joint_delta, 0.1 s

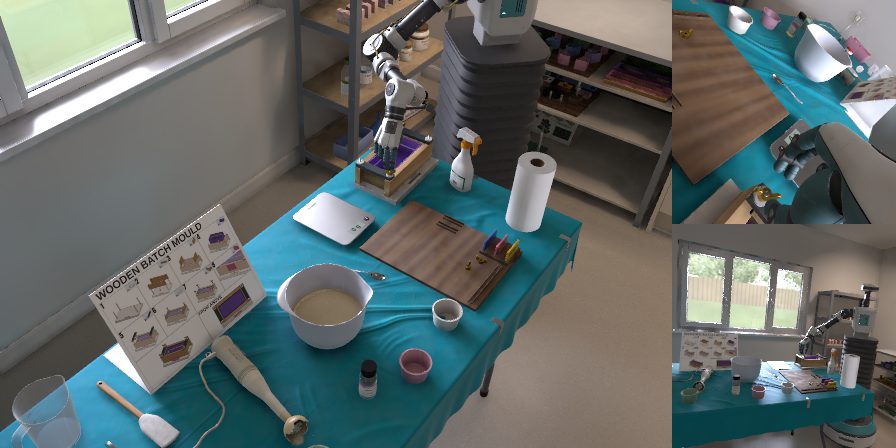R joints -7 49 108 23 -67 44, 425 -475 151, 0 0 -100, 89 -45 0, 29, tips 15 25 124, 23 69 125, 6 69 125, -10 40 66, -22 39 60. Torso joints 407. Base. Camera 2090 -914 1434, -73 11 -67, 15 99 0

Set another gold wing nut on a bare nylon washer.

R502498499500499498501t500500500i500500500m500500500r500500500l500500500 B502500503
